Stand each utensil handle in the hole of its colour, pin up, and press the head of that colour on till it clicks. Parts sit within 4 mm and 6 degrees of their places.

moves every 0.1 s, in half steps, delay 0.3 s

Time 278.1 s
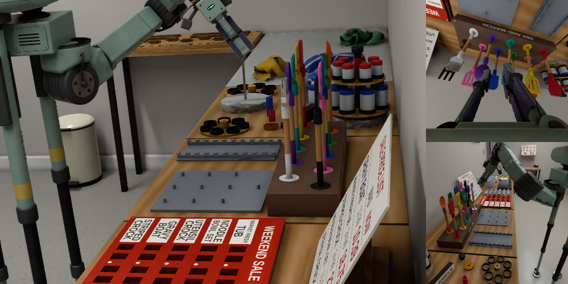C518 R511575676558580488509508599024e458561767

hold
R500500500
hold
hold
hold
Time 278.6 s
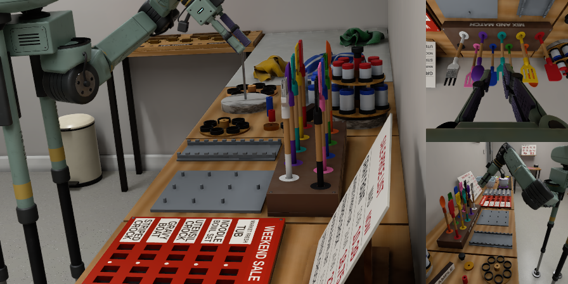C518 R510575681563577487521500598024e455564771

hold
hold
hold
hold
hold
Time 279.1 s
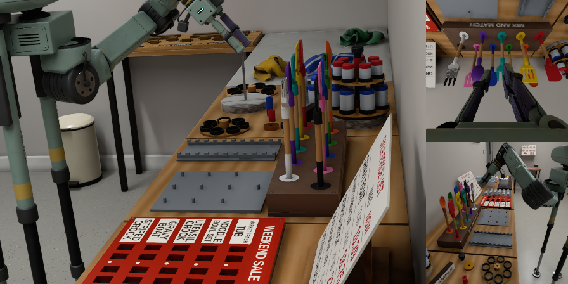C518 R510575681563577487520500598024e455564771

hold
hold
hold
hold
hold
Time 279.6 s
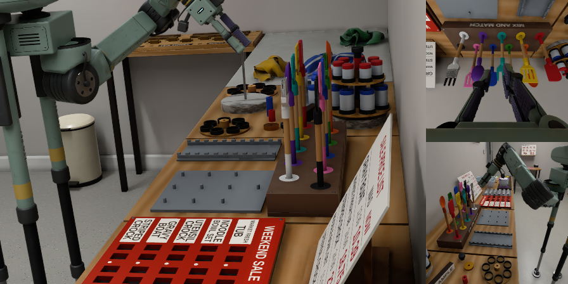C518 R510575681563577487520500598024e455564771

done
